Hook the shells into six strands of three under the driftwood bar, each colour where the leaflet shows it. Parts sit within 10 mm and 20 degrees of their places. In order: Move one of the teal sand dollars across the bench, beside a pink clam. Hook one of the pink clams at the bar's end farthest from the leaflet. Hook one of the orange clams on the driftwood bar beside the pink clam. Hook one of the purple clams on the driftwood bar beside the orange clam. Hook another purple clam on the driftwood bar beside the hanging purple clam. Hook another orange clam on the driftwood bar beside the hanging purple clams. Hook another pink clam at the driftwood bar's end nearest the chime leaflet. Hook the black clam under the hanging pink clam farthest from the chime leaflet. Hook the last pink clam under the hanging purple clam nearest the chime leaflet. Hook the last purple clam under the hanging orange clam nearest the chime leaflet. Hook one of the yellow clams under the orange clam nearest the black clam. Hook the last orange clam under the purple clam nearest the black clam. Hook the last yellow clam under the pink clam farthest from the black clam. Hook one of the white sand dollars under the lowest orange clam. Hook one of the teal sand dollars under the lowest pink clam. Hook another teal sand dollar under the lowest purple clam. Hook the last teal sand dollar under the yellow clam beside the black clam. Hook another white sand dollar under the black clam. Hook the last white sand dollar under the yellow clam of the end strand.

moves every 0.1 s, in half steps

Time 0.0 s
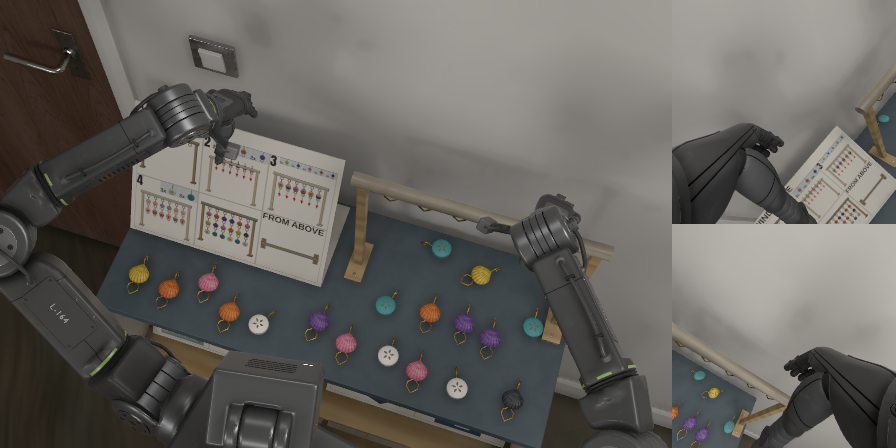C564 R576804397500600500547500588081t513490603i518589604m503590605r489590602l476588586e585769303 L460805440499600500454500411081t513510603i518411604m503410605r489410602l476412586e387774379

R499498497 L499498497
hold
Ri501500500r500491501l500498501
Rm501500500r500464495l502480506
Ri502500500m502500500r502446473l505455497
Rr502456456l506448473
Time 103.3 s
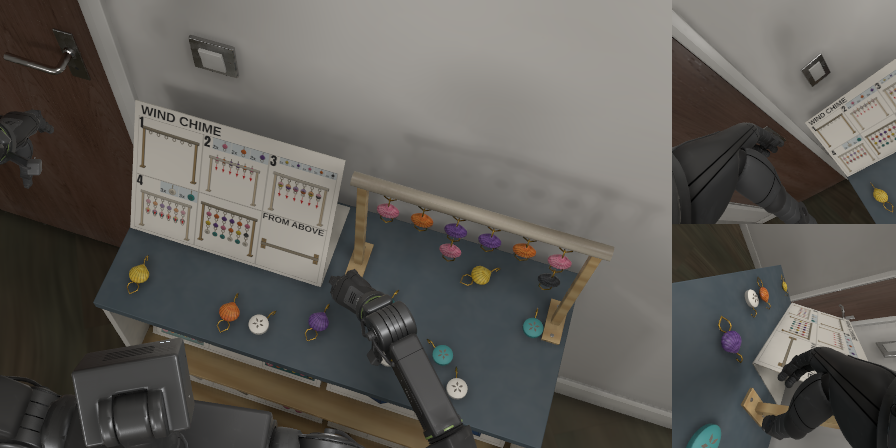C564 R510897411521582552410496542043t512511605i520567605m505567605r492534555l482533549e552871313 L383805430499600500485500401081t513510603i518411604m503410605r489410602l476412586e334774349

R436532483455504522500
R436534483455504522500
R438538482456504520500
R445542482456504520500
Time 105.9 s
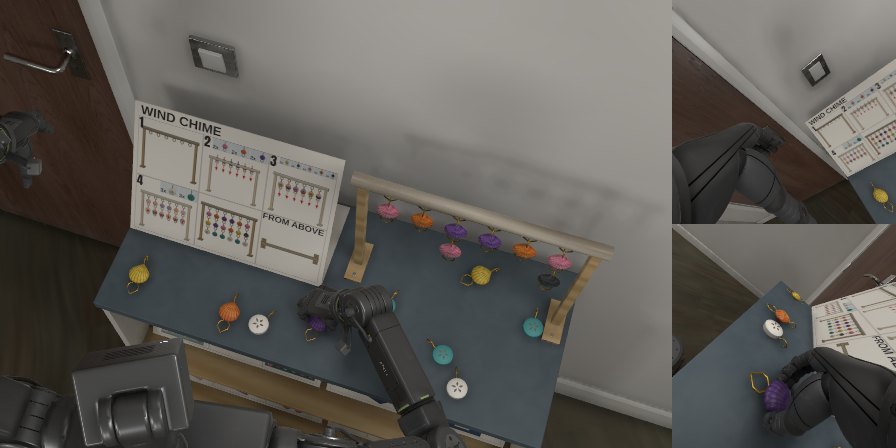C564 R492920405500600500413500549036t512515605i520563606m505563606r492534555l482533549e542878327 L383805430500600500485500401081t513510603i518411604m503410605r489410602l476412586e334774348

R501502498500500500500t500503499i500500499m500499499
R501502498t501510498i499498499m500498498r500500498l500500499
Rt502516496i499496498m500496497l500500498
R500498500t502515497r500500497l501500498
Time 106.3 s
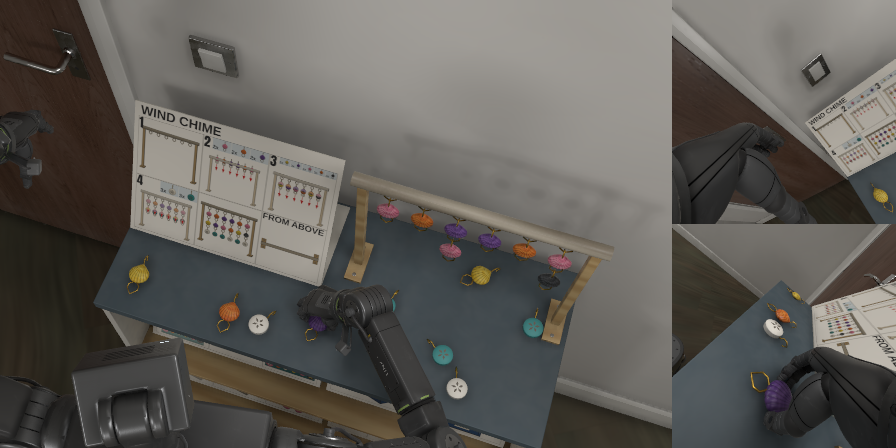C564 R492921405500600500413500549035t513516604i520564605m505563605r492534554l482533548e542878327 L383805430500600500485500401081t513510603i518411604m503410605r489410602l476412586e334774348

R498486499t502515497i499492499m500492498l501501498
R499472497503500499500i499491499r500500498l501501498
R501458498511498496500t501514497r500500498
R503452497519498491500r500500498l500500498
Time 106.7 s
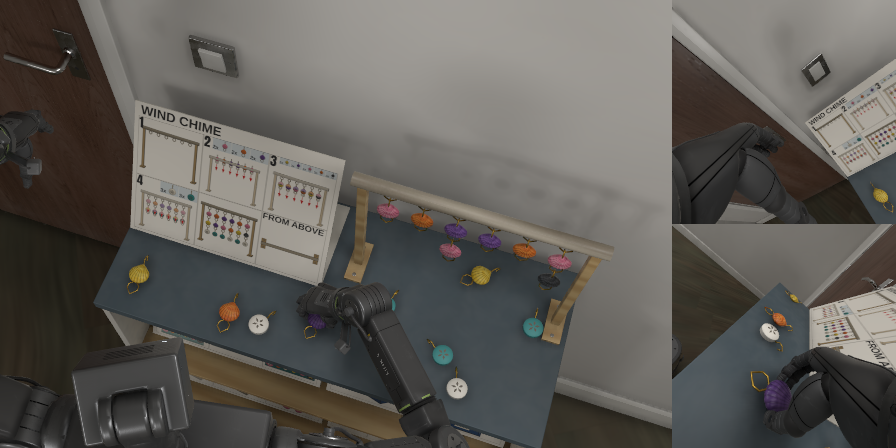C564 R492916405501600503413500549034t513516604i520564605m505563605r492534551l483534546e543878327 L383805430500600500485500401081t513510603i518411604m503410605r489410602l476412586e334774348

R507444499530496487500
R513436501538496484500r500500498l500500498
R519432506541496481500
R525432509543496482500
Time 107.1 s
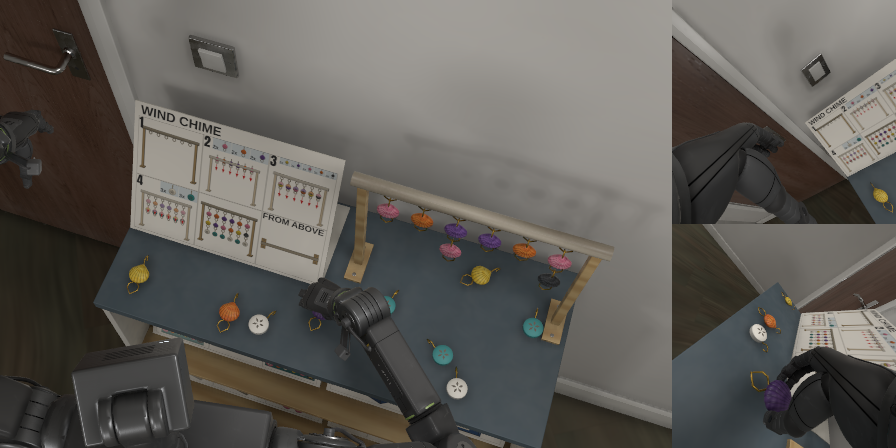C564 R495906406510597524411498546034t513516604i520563605m505563605r492534549l482534544e547875324 L383805430500600500485500401081t513510603i518411604m503410605r489410602l476412586e334774348

R530434511543496482500r500501498l500501499
R535436511544496480500
R536438512544496480500
R540440513544494480500
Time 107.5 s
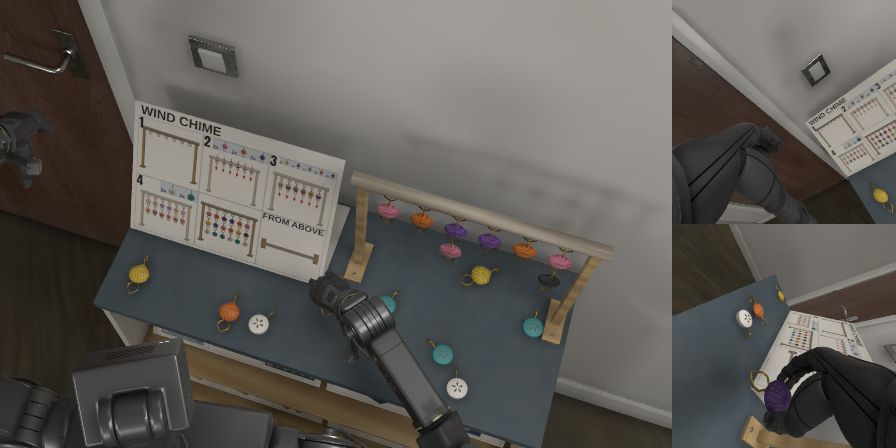C564 R500895409519586547410496544034t513516604i520563605m505563605r492535548l482535543e551872319 L383805430500600500485500401081t513510603i518411604m503410605r489410602l476412586e334774348

R545444513544494480500e530470467
R546448514544494480500e531468464
R551450514546496481500e529468460
R553454513546496481500
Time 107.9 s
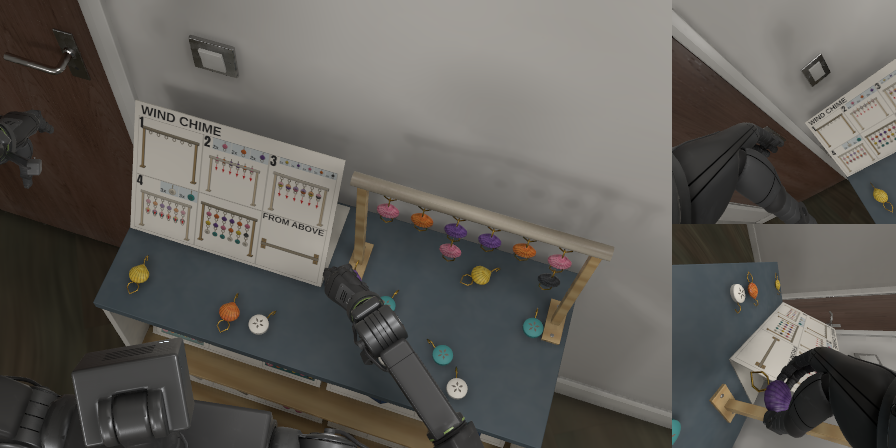C564 R509886413526569568408495540034t513516604i520563605m505563605r492535548l482535543e556867313 L383805430500600500485500401081t513510603i518411604m503410605r489410602l476412586e334774349

R557456510544496480500
R559460511544496480500
R561464510544496480500e511482455
R566470509544496480500e501494452
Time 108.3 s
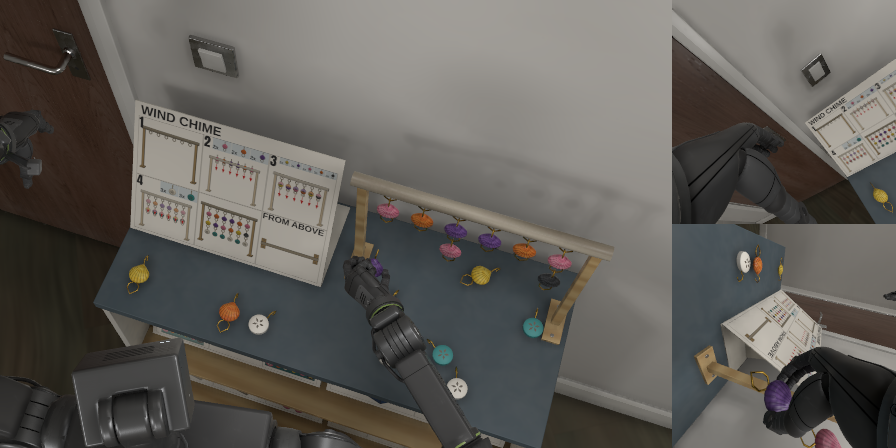C564 R518879415530547583407496536034t513516604i520563605m505563605r492535548l482535543e559862306 L383805430500600500485500401081t513510603i518411604m503410605r489410602l476412586e334774349

R568478508545496478500e496498455
R572484510545496478500e497496462
R571494514545496478500e504490476
R566500518544496480500t500515497m500493499r500501499
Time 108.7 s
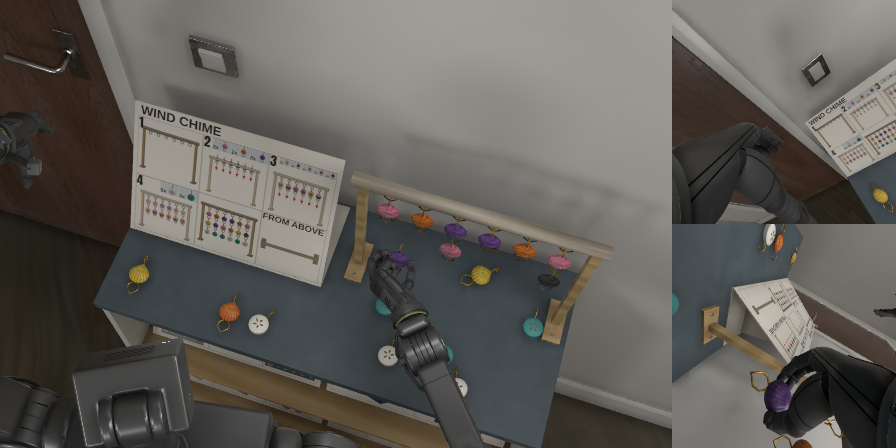C564 R530876418531521593405498532034t513516604i520563605m505563605r492535548l482535543e560861300 L383805430500600500485500401081t513510603i518411604m503410605r489410602l476412586e334774349

R552504521540498483500
R537504521535498485500
R520502515525500489500
hold
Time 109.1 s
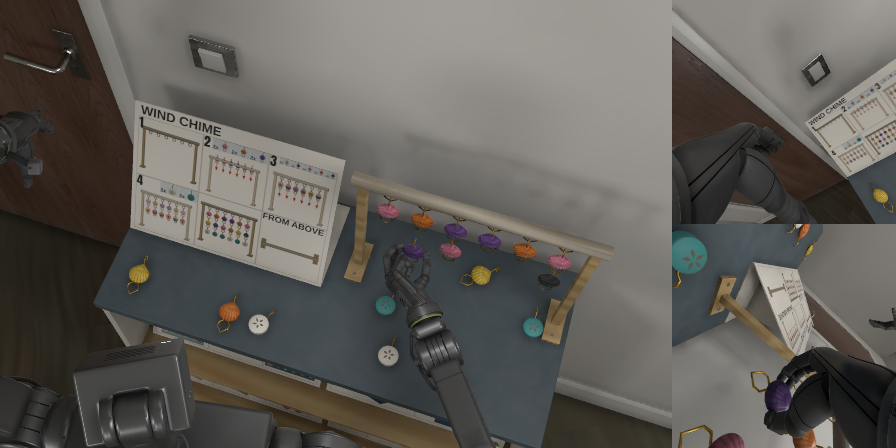C564 R536876422531501595405499531034t513516604i520563605m505563606r492535547l482535543e561860301 L383805430499600500485500401081t513510603i518411604m503410605r489410602l476412586e334774349

R502500501505500498500
hold
hold
hold
R503498512
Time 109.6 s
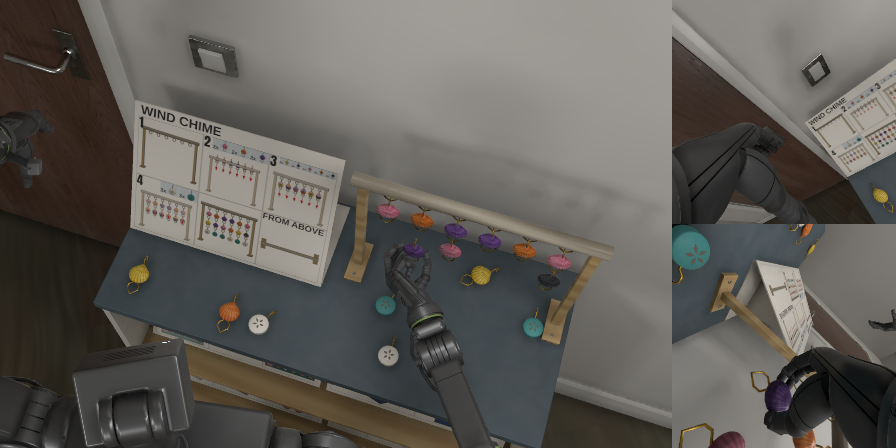C564 R536876422531500595405500531034t513516604i520563605m505563606r492535547l482535543e561860302 L383805430500600500485500401081t513510603i518411604m503410605r489410602l476412586e334774349

R509498524503500499500
R511498529
R510500526
R506500520
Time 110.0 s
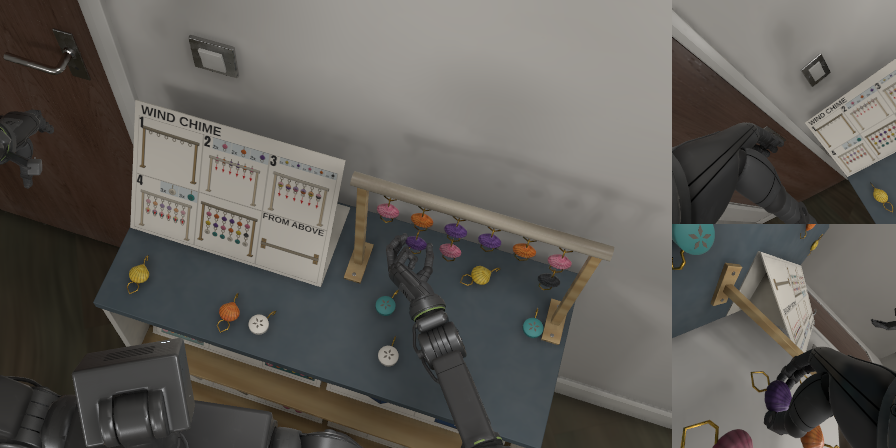C564 R538876426531499595405500531034t513516604i520563605m505563606r492535547l482535543e561860306 L383805430499600500485500401081t513510603i518411604m503410605r489410602l476412586e334774349

R505502513
R505506509
R502510505
R501512503
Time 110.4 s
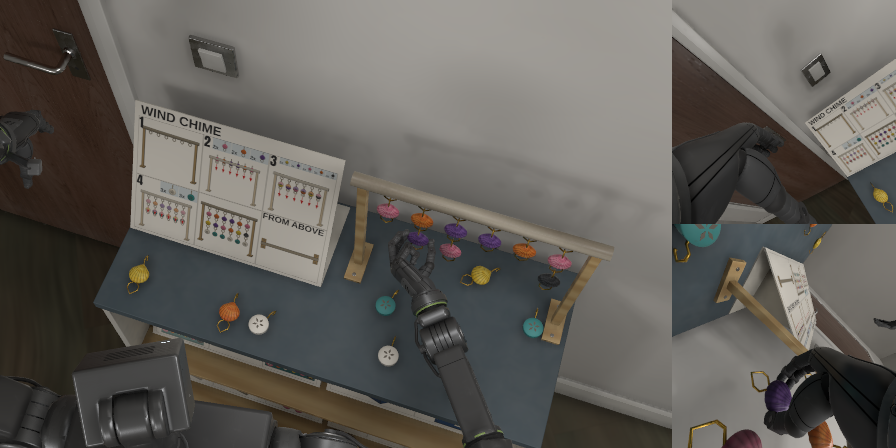C564 R538877428531499595405500531034t513516604i520563605m505563606r492535547l482535543e562859308 L383805430499600500485500401081t513510603i518411604m503410605r489410602l476412586e334774348

R501512498
R502508496
hold
hold
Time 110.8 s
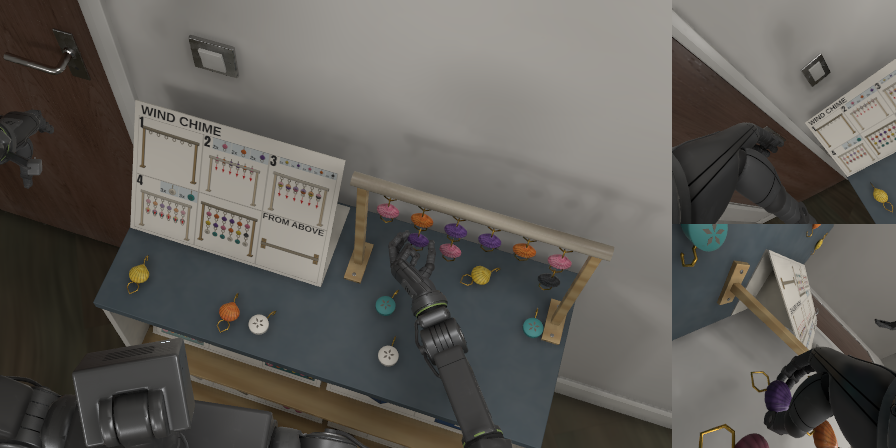C564 R539879428531499595405500531034t513516604i520563605m505563606r492535547l482535543e562860309 L383805430500600500485500401081t513510603i518411604m503410605r489410602l476412586e334774348

hold
R499500497t500507499i500496499m500496499
R499502497t499500500i500499500m500499500
Rt500499500i500501500m500501500
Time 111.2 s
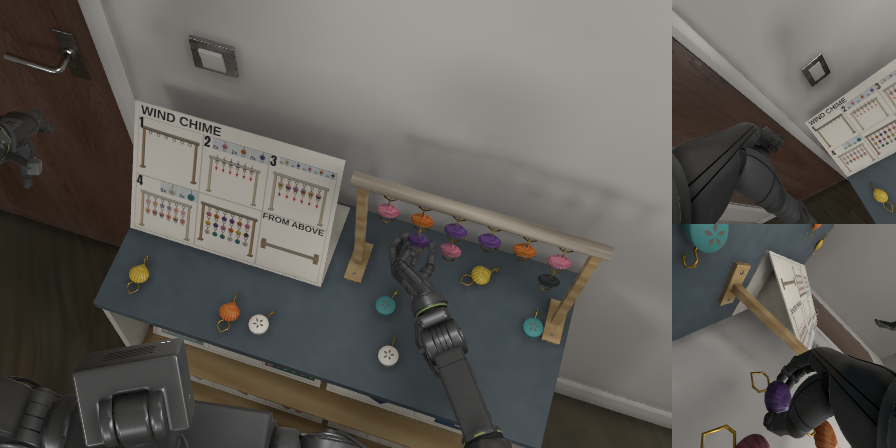C564 R539879428531499595405500531037t512514604i520564605m505563606r492535547l482535543e562860309 L383805430500600500485500401081t513510603i518411604m503410605r489410602l476412586e334774348

Rt500499500i500502500m500502500
Rt500499500i500503500m500503500
R500498496t500498500i500503500m500503500
R495498482
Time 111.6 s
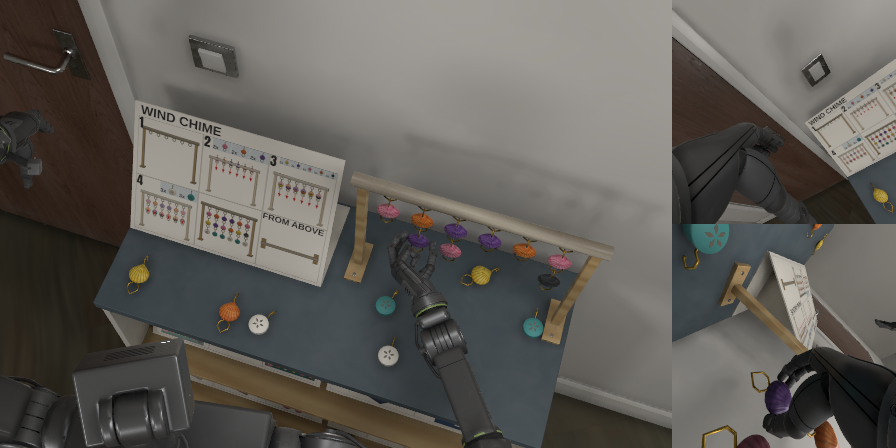C564 R539879428531499595405500531041t512513604i520567605m505566606r492535547l482535543e561860309 L383805430500600500485500401081t513510603i518411604m503410605r489410602l476412586e334774349

R490494467499500502500i500501500r500499502l500499501e501494472
R497484457495506507500r500499505l500500503e497496457
R513476455488512512500r500499504l500499503e492502448
R533482451481518518500l501498503
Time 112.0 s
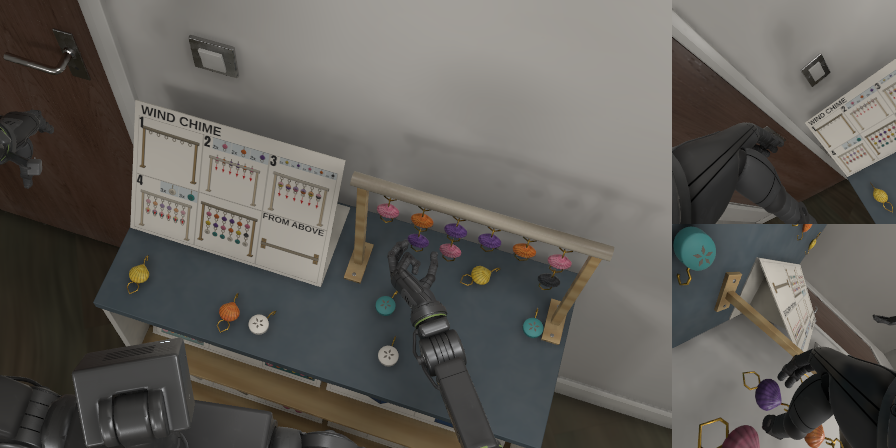C564 R539877422535504594406497535043t512512604i520567605m505567606r492534551l482534546e561859302 L383805430500600500485500401081t513510603i518411604m503410605r489410602l476412586e334774348

R549494447477522523500r500500502l501498503
R561512446473526525500l500499503
R565526446473528527500
R564538449473528527500r500500502e466524452
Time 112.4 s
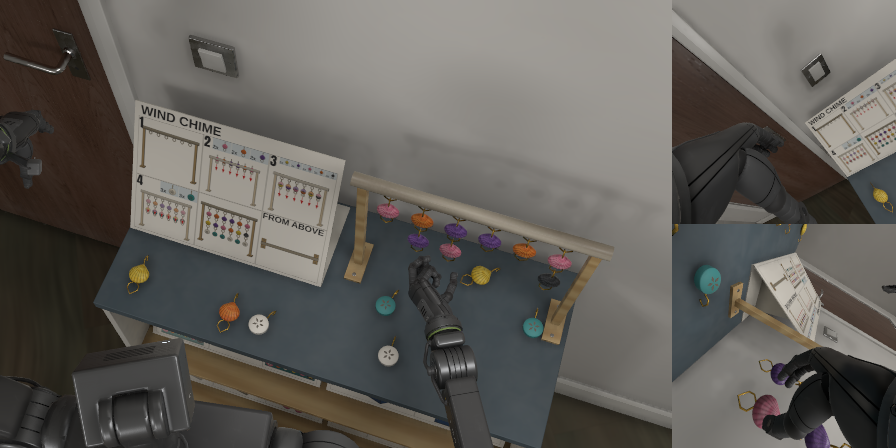C564 R549880413545524586413490548043t512512604i520567605m505567606r492534553l482533549e558861292 L383805430500600500485500401081t513510603i518411604m503410605r489410602l476412586e334774349

R561548455473528527500l500500501
R557558460473528527500
R554564467472528529500r500500502
R547570477470528528500e462544501
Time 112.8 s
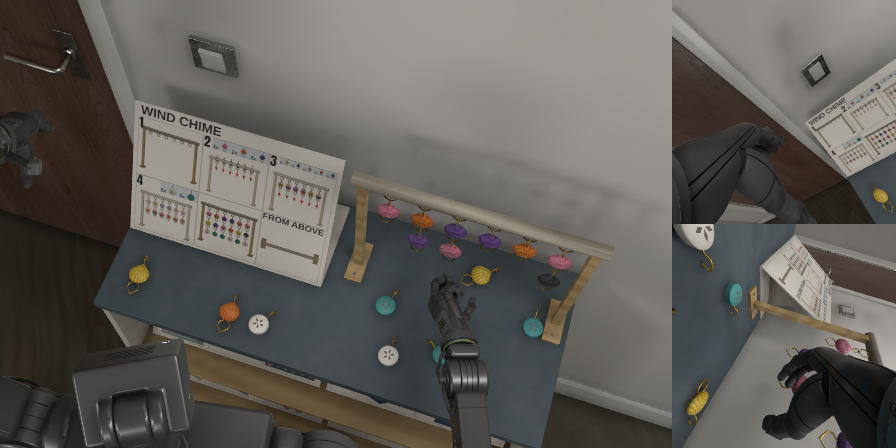C564 R559890407552545573423486563043t512512604i520567605m505567606r492534555l482533550e553866287 L383805430500600500485500401081t513510603i518411604m503410605r489410602l476412586e334774349

R543576486470528528500e464546517
R539578502471528526500e465550535
R535578515473528527500e468550554
R530574535473528527500
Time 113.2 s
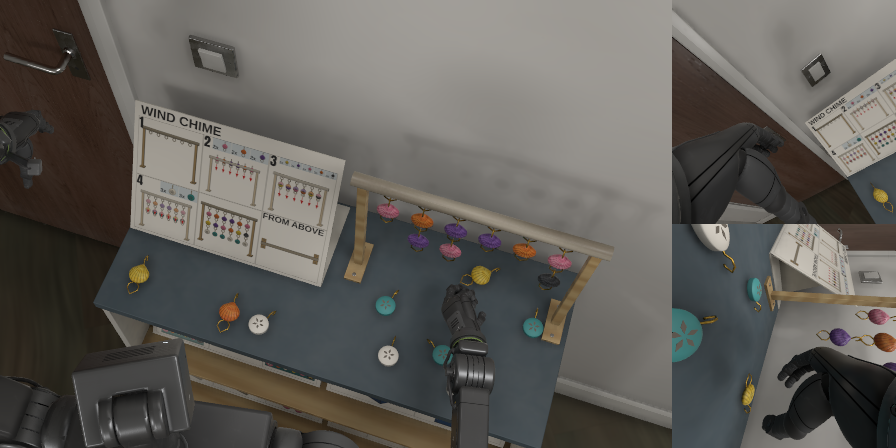C564 R566904407553564556437487576043t512512604i520567605m505567606r492534556l482533550e547873291 L383805430500600500485500401081t513510603i518411604m503410605r489410602l476412586e334774349

R528566551473528527500
R525554568471526526500e487530610
R524540579470526528500e496512623
R525526583471526526500e499500631
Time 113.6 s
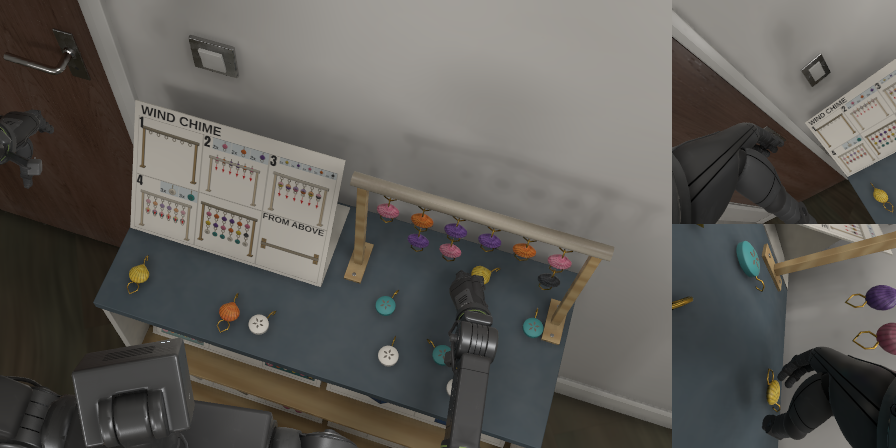C564 R570914418549580536451491587043t512512604i520567605m505567606r492534556l482533550e544879308 L383805430499600500485500401081t513510603i518411604m503410605r489410602l476412586e334774349

R525514581473526527500e497490632
R523504571474524524500e496484618
R519496556478522521500
R511494535485514513500
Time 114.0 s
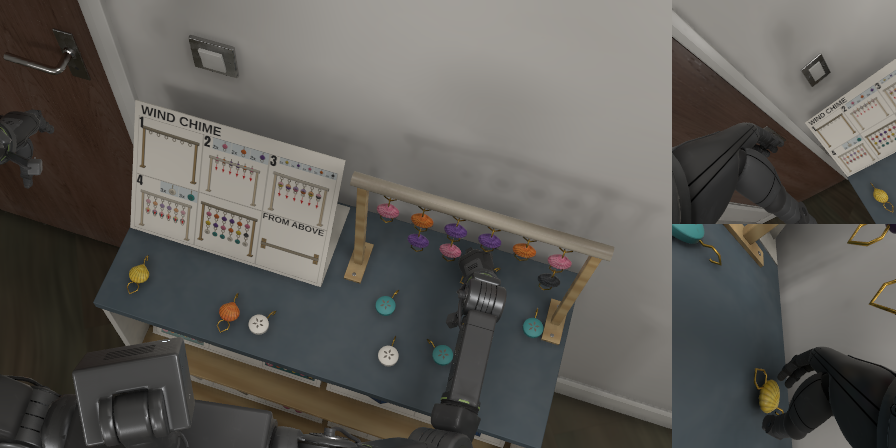C564 R573916429541590517463499593043t512512604i520567605m505567606r492534556l482533550e543877328 L383805430499600500485500401081t513510603i518411604m503410605r489410602l476412586e334774348

hold
hold
hold
hold
hold
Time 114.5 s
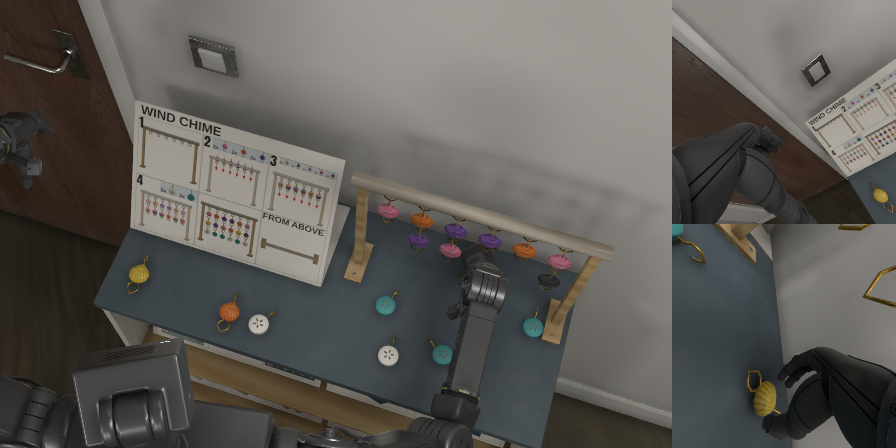C564 R573915430540591515465500594043t512512604i520567605m505567606r492534556l482533550e543876332 L383805430500600500485500401081t513510603i518411604m503410605r489410602l476412586e334774348

R501504498t500496500i500503500m500504499
R501512498
R501518498500502500500m500503500
R500522500
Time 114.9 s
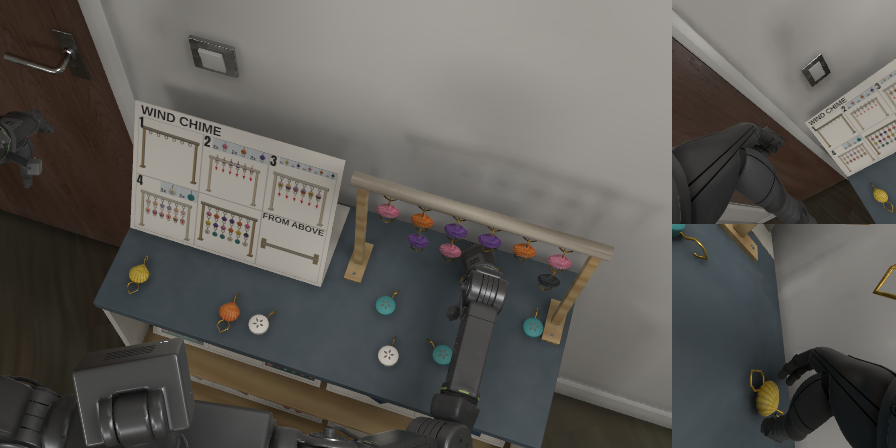C564 R574917430540591515465500594049t512509604i520570605m505571605r492534556l482533550e543876332 L383805430500600500485500401081t513510603i518411604m503410605r489410602l476412586e334774348

hold
hold
R499502497
hold
